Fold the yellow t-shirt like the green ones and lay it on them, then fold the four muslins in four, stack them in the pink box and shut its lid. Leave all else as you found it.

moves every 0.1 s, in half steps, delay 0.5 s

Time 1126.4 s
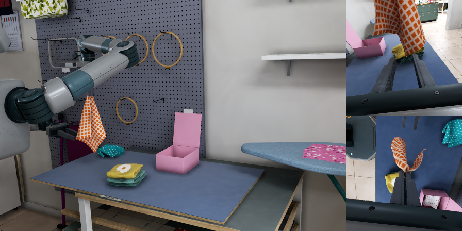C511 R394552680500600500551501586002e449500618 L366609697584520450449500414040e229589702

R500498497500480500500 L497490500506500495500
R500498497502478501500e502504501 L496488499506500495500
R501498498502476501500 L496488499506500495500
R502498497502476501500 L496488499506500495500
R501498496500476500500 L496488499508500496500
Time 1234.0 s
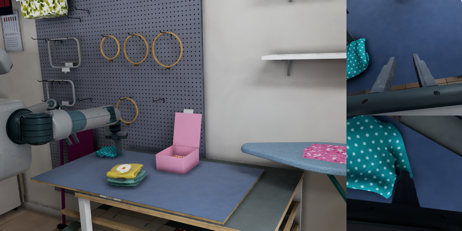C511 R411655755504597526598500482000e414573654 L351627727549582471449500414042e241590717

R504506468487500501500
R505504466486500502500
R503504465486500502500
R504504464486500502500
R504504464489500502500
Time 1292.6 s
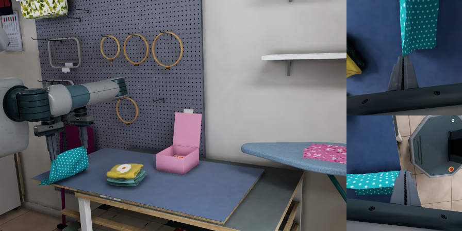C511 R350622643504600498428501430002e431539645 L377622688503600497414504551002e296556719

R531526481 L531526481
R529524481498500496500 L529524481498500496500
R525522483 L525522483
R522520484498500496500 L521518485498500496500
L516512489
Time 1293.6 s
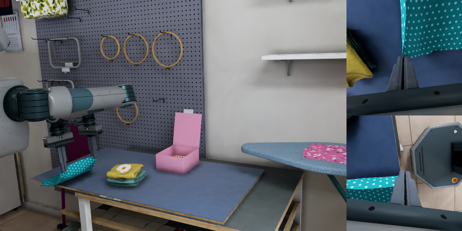C511 R364634635508600495428503430002e440547638 L391634680508600495414509550002e306565713

hold
hold
hold
R497500500 L497498500
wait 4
R493494502500498500500 L493494502
R485492507 L485492507500500497500
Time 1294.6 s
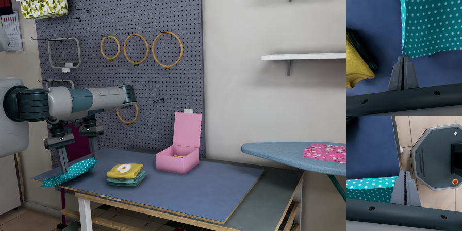C511 R365635635509599495428503430002e440547638 L392635679508599494414510551002e307566713

R479490512498498499500 L479490512498500496500
R474488515 L475488514498500493500
R470488517498498496500 L471488516
R467488518498496496500 L467490518498500493500
R465492521498496496500 L466492520496500492500
R462494522498496496500 L463494523494500491500e441502516
R459496525498498496500 L462496522494500491500e437504515
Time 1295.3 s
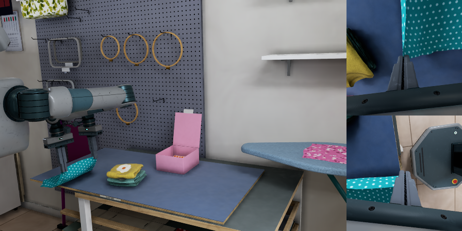C511 R364635636509599495429503430002e439547639 L390634680509599494415511551002e304565714

R458496524496498495500 L461496523494500491500e432504515
R457496525496498495500 L458498524493500490500e426508513
R455498527496498495500 L457498525494500488500
R454500526496498495500 L457500525492500487500
R454504526496498495500 L458502524492500487500
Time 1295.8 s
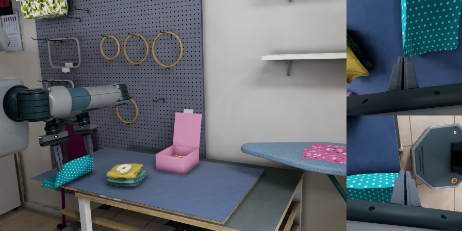C511 R358633639512599493430503429002e431545645 L385633684513599493415515550002e295566717

R455510524498498493500 L459510525491500486500
R457516525498498493500 L459516525491500486500
R459522525498496493500 L461522523491500486500
R459526525496496495500 L462528522492500487500
R462530522496498495500 L465530521492500487500
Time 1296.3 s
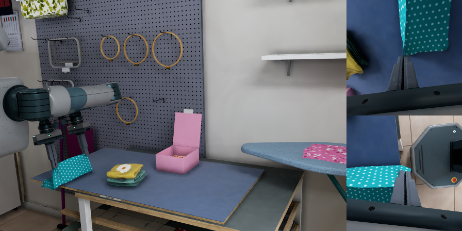C511 R349633645515598491431504428002e420545651 L376633689521597488416524549002e281567719

R465530521496498495500 L469530519493500485500
R469532519496498495500 L471530519493500485500
R470534517496498495500 L471532516492500487500
R473536517496498495500 L474534515492500487500
R474536515498498496500 L475534514492500487500
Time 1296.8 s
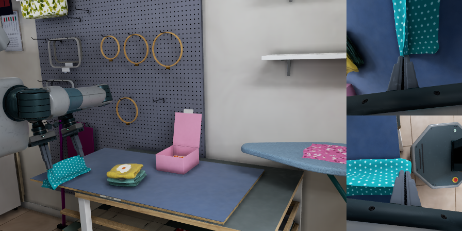C511 R341636650520597488432505426002e409548656 L368636694530594482419535548002e265571719

R476534512498496496500 L479534512494500488500
R479534512498496496500 L480532510496500489500
R480530510 L483528510494500491500
R481530509500498497500 L484526508496500492500
R485526507500498497500 L487524508496500492500
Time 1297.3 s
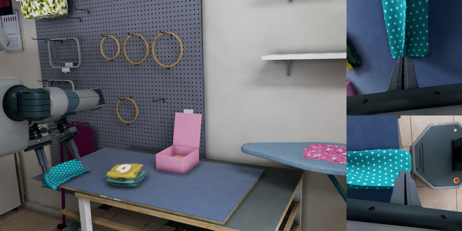C511 R334643655524596485433505426002e399553659 L362643698538590477423544546002e252575717

R486524505 L489522504498500493500
R492516504498498499500 L492516504
hold
R498502499
hold
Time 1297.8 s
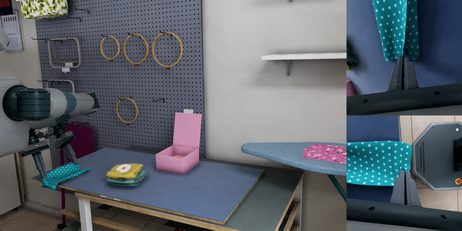C511 R330649657527595484435506424002e392558660 L359649700544586474426551544002e245579714

hold
hold
hold
R502498497 L502498497
hold
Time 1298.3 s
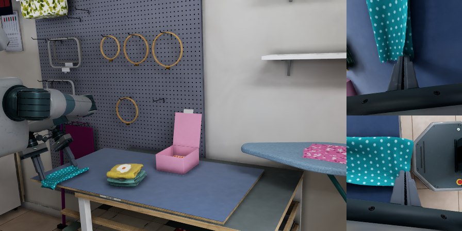C511 R328653658528595484436506424002e389560660 L357652701547584473428554543002e242581712

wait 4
R501498496500500500510 L500496497498500499510
R502498497500500500512 L500494497498500499512
R504498495 L498492499
R505496496500500500505 L497492500500500500506
R505496496 L497492500
R505496496 L497492500
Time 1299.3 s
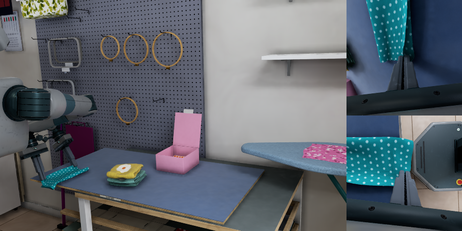C511 R329653658528595484436506424002e389560660 L357652701547584473428554543002e242581712

hold
hold
hold
hold
hold
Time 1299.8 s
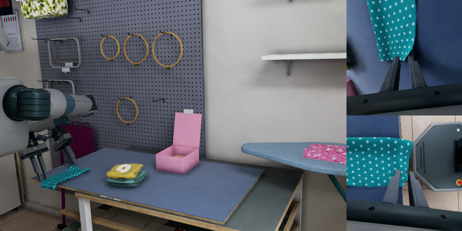C511 R329652658528595483436506424019e390560660 L357651702547584472428555543020e242581712

R497484498 L485496507
R496466499502502501500e499474504 L469492515502500501500
R496450499505508504500 L461480519
R497440498510514507500 L463466520
R502442497513520509500 L472448514500496503500
R506446495516526509504 L480438510501492506503e483460510
R510452493517530507500 L485438504500484510500
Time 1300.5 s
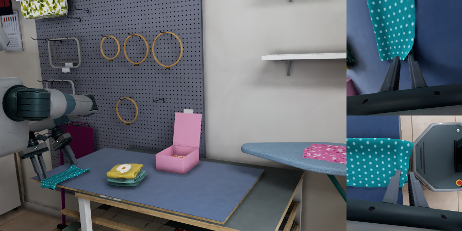C511 R329651658528595483436506424019e390559660 L356651702547584472428555543020e241581712

R512456491515534506500 L486442502499476514504
R514460491516534505500 L485450497500472517500
R516464489516534505504 L486456492499468519500
R518470489516534505500 L486462489500468520500
R521474485516534505500 L485468487499468519504
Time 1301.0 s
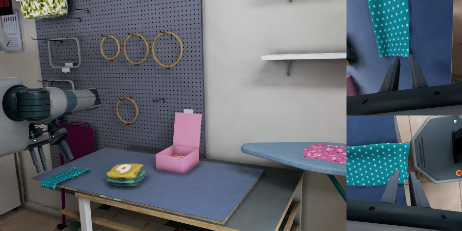C511 R329641658522597487427508432023e395552660 L350643706546585474426553541023e235576712

R522478487514532505500 L485474484500470517500
R521484485514528505503 L483482483500474517500
R519490487512524504500 L484488481499476514500
R517494487510522503500 L487492483501480513500
R513496489
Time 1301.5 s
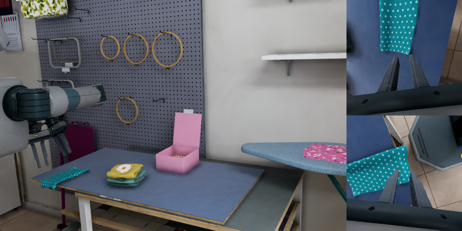C511 R332634656516599494414511451027e402548659 L347634705540590482414544526029e235569714

L496498492501492506500
L498498496
hold
R501498498
hold
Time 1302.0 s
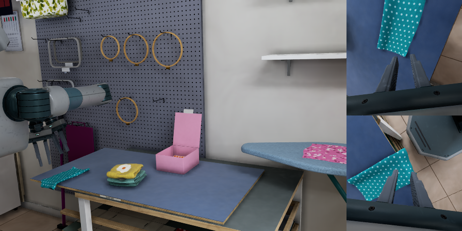C511 R336632654513599500406512468030e409546656 L344632702534593488407535510029e236567716

hold
R501490498e503488500 L500490497e500488500
R500474497e503474500 L500474497e500474500
R500454497e503456500 L500454497e500454500
R501438496e503442500 L500436497e502442501
R501428496e503434500 L501428498e502436501
R502426497e503432500 L501426498e502434501
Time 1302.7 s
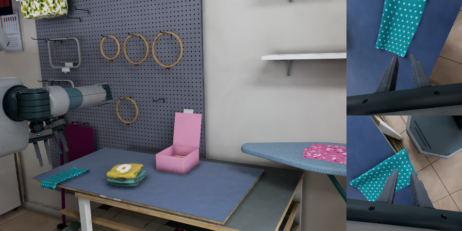C511 R336632654513599500405512470030e410546656 L343631702533594489406534508029e237566716

R501430498e503434500 L501428498e502436501
R501436498e503438500 L501434498e502438501
R500442497e501442498 L500440497e500442500
R500450497e501450498 L500450497e501448498
R500466497e501466498 Le501462498
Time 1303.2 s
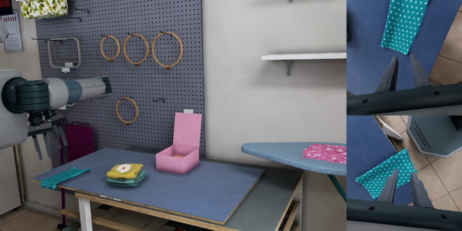C511 R336622653513599500405512470030e410538656 L343622702533594489406534508029e237558716

hold
hold
hold
hold
hold
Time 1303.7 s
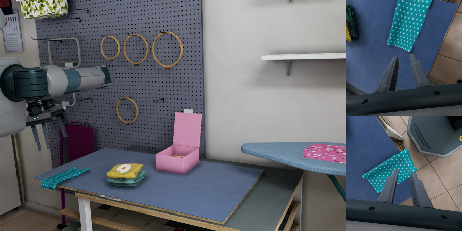C511 R336610654513599500405512470030e410526656 L343610702533594489406534508029e237546716

R504498495502508501500 L499498492500498500500
R506500492503514502500 L497502488499494502500
R509502492506520502500 L493508482499490502500
R510504490508524503500 L491510481498488503500
R513506489508528503500 L490512480498486503500
R511506488508530503503 L489512477498486503503
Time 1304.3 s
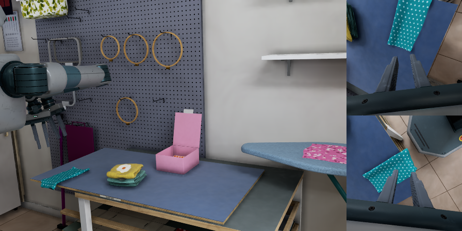C511 R336609654512599500405512470030e410523656 L343609702533594489406533508029e237543716

R514506488508532503500 L489514474498484503500
R514508488509534504500 L489516474498484503500
R514510488509536504500 L487516473498484503500
R512510487509538504500 L489518472499482504500
R512512487509540504500 L487518471499482504500
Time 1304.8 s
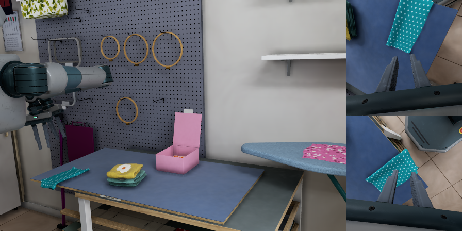C511 R338610652511599502402511483030e413525655 L342611700532594490405532502029e236544715

R512512487511542506500 L487520471499480504500
R512514487511542506500 L488520469496480505500
R511514488511544506500 L487522468496480505500
R513516489511544506500 L488522466496478505500
R512516491511546506500 L486522465496478505500
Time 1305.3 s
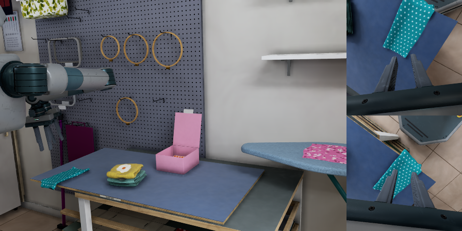C511 R340612651509599505401509506033e416528653 L340614695531595492405530491032e235547714

R509518492511546508500 L486524465498478503500
R506520492513548509503 L486524465499478504503
R507522490513548509500 L489524464500476503500
R508524493513548509500 L490524463500476503500
R506526492513548509500 L490524463502476501500
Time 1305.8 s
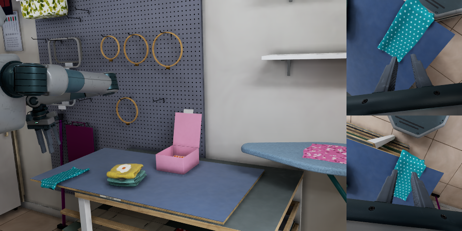C511 R342615649508599510406504535033e420534650 L337619690529595494406527478032e235551713

R508526493513548509500 L491524461500476500500
R508528493513548509500 L491526461502476501500
R506530495514548511500 L491526461500476503500
R505530494514548511500 L491526461500476503500
R504532495514548511500 L491526461500476500500
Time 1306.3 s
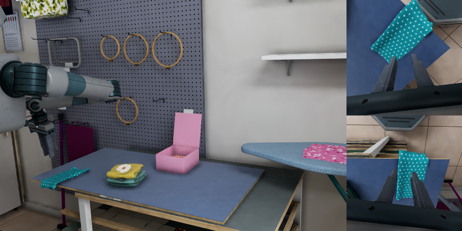C511 R344619648506599515422495562033e423542647 L335623683528596498410525463035e236556711

R504530495513548509500 L491526461500476500500
R502530497513548509500 L492526464502476501500
R501530498513546509500 L492526464502476501500
R501530498513546512500 L493524465502478501500
R501530498512544514500 L495524466500478500500
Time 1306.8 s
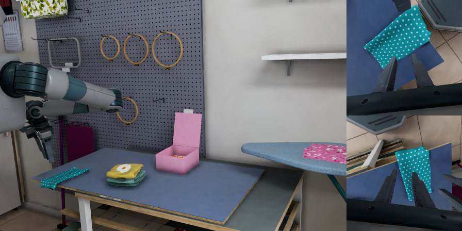C511 R345625647505597522446484583036e425554642 L333629676527596502417524450035e238564709

R500528497512544514500 L494524468501478498500
R498528499512542514500 L495524469501478498500
R498528499512542514500 L493524470501478498500
R498528499509540514500 L493522472501480498500
R500528500509538514500 L495522474501480498500
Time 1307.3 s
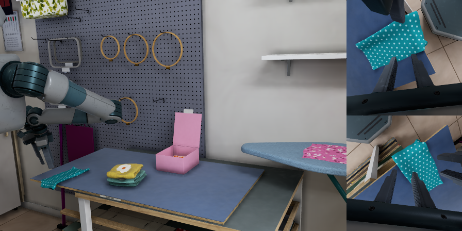C511 R345631647507596528476474594036e425566636 L331634670526596507426524437035e240572705

R500526500511536513500 L495522474501482498500
R500526500509536512500 L495520476502482497500
R498524499509534512500 L494520478502484497500
R497522500509532512500 L495518479502484497500
R497522500509530512500 L497518480501484498500
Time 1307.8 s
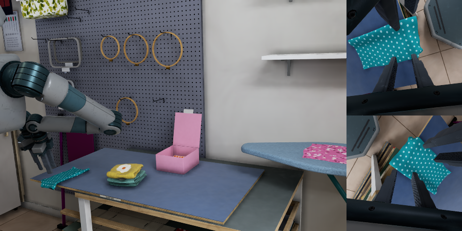C511 R345637647507594533506466594036e425577628 L330639664525596511436525427035e241580700

R497520500508528509500 L496516482501486498500e505520484
R498518499507526508500 L497516483501486498500
R498516499507522508500 L496514485501488498500
R500510500505516506500
hold
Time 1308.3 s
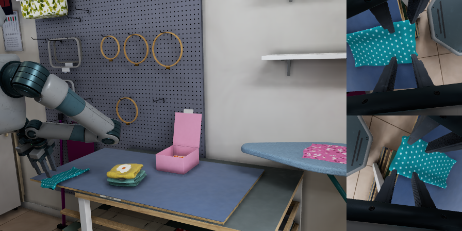C511 R345642647507593537531463588036e424585621 L329643660525596515446527420035e241586695

R500500500502504501500
hold
hold
R500500497
hold
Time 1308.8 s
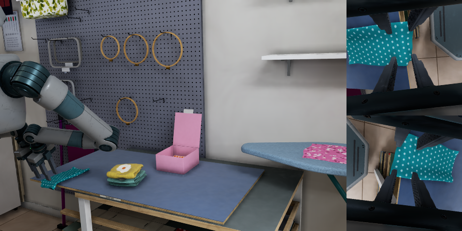C511 R344645648508591540547461579036e423591616 L328646657525595517453528416035e241590691

hold
hold
hold
hold
R500504497500500500503
R498510496500500500505
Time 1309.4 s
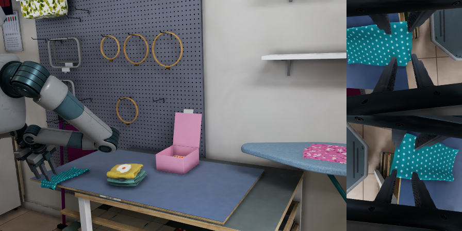C511 R344646648509591540548461578036e422592615 L328647657525595518454528416035e241591691

R496516495
R496518495500500500503e501502498
R496522495
R495524496
R497526498
R498526496
R498526496
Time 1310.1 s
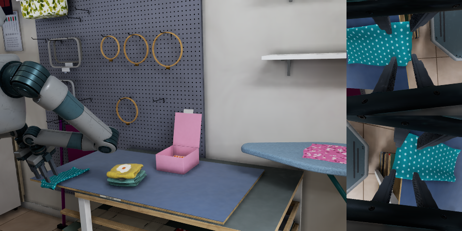C511 R344648647509591540548461578044e422592615 L328647657525595518454528416035e241591691

R500524497502498501500
R498520499
R500516500
R498512499
hold
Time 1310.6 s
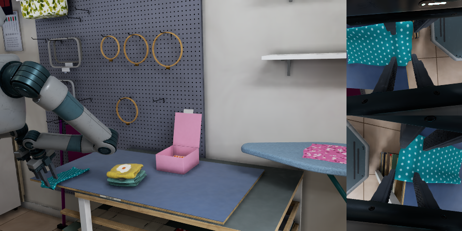C511 R343653647509591540548461578044e422593614 L328647657525595518454528416035e241591691

hold
hold
hold
hold
hold
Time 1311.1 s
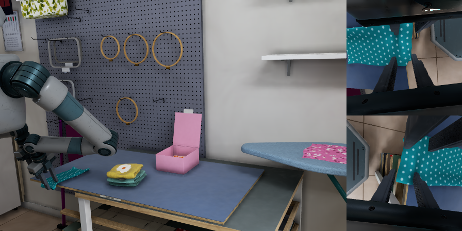C511 R343656647508591541548461579044e422594612 L328647657525595518454528416035e241591691

hold
R501500498
hold
hold
hold
hold
hold
R500500500
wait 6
L498504499
L498510499501500498500
L498518499
L498522499504500498500
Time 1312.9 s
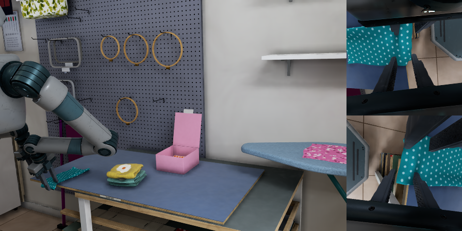C511 R343657647508591541548461579044e422595612 L328647657525595518454528416035e241591691

L498526499504498498500
L498528499507498498500
L498528499508500496500
L500526497508500496500
L500524497506500495500
L500520497505500496500
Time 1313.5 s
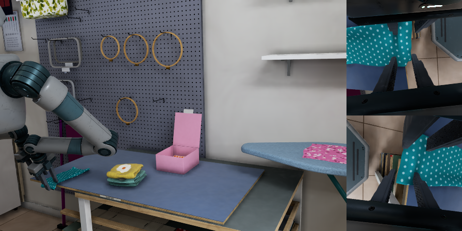C511 R343657647508591541548461579044e422595612 L328649657525595519454529416035e240591690

hold
L501506498
hold
hold
hold
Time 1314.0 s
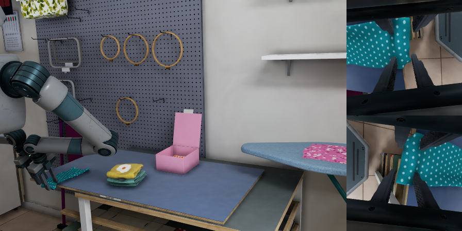C511 R343657647508591541548461579044e422595612 L328655657528593523455534417035e238593687

hold
L500500497
R500500497
L501502498
hold
R501500498 L503502500
L501502498
L501502498
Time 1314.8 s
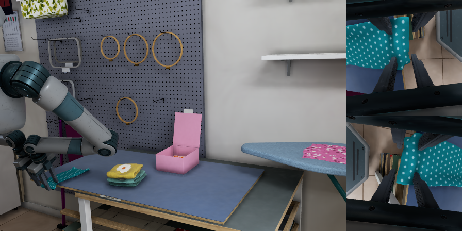C511 R343657647508591541548461579044e422595612 L328656657528593524455535418035e237594686

L501502498
hold
hold
R500500500
L502502501
